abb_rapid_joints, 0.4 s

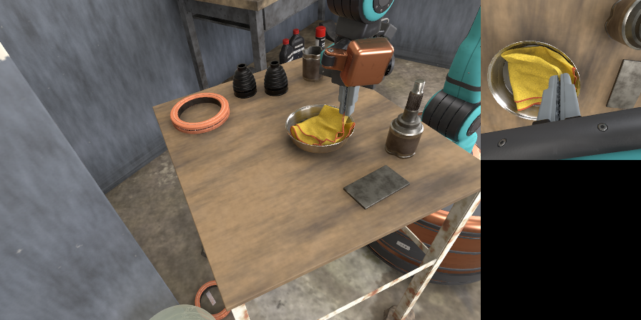R joints -30 -9 115 0 74 -14, 490 249 903, 0 0 -100, -70 72 0, 2. Camera 681 778 1297, 6 -72 -69, -99 4 -13
MoveAbsJ [-30.2,-8.8,114.6,-0.1,74.0,-14.1], vmax, fine, tool0;
g_MoveTo 2.2;

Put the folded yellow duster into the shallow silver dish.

MoveAbsJ [-31.0,-9.6,116.6,0.1,72.9,-21.9], vmax, fine, tool0;
g_MoveTo 0.0;
